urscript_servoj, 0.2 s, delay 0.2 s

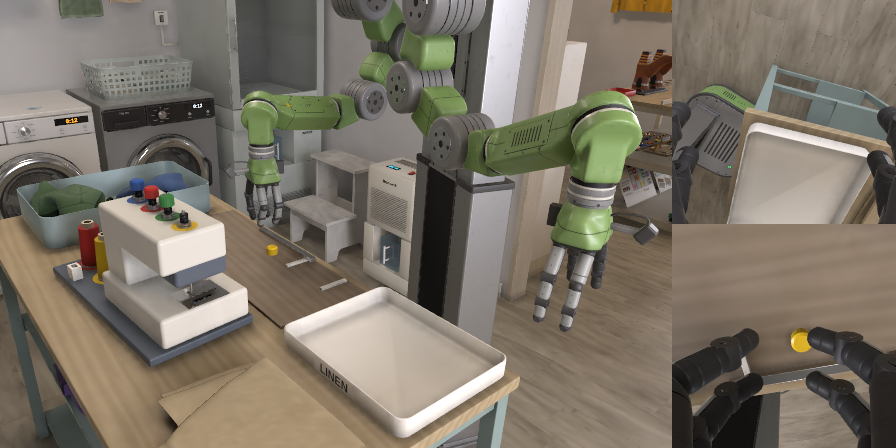R joints -20 -48 74 71 139 120 -120, 355 -98 893, 0 1 -100, 16 -99 -1, 33, tips 19 -25 146, 18 25 147, -18 24 147, -18 -24 146. L joints 95 -21 74 61 117 151 -125, 46 587 998, 0 0 -100, 84 55 0, 126, tips 18 74 147, 18 -74 147, -18 -74 147, -18 74 147. Torso joints 802. Base. Camera 619 1169 1422, -31 -87 -39, -94 33 1
servoj([-0.3405, -0.8309, 1.2969, 1.2344, 2.4328, 2.0953, -2.1011]) # right
rq_move(187) # right
set_thumb([0.019, -0.025, 0.146]) # right
set_index([0.018, 0.025, 0.147]) # right
set_middle([-0.018, 0.024, 0.147]) # right
set_ring([-0.018, -0.024, 0.146]) # right
servoj([1.6586, -0.3601, 1.2861, 1.0637, 2.0435, 2.6408, -2.1767]) # left
rq_move(0) # left
set_thumb([0.018, 0.074, 0.147]) # left
set_index([0.018, -0.074, 0.147]) # left
set_middle([-0.018, -0.074, 0.147]) # left
set_ring([-0.018, 0.074, 0.147]) # left
set_torso([0.802])
set_base([0.000, 0.000, 0.0000])

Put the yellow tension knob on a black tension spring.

servoj([-0.2735, -0.8828, 1.2067, 1.2165, 2.5465, 1.8653, -2.2170]) # right
set_thumb([0.019, -0.026, 0.146]) # right
set_index([0.018, 0.025, 0.146]) # right
set_middle([-0.018, 0.025, 0.147]) # right
servoj([1.6583, -0.3567, 1.2688, 1.0733, 2.0535, 2.6290, -2.1664]) # left
set_torso([0.805])
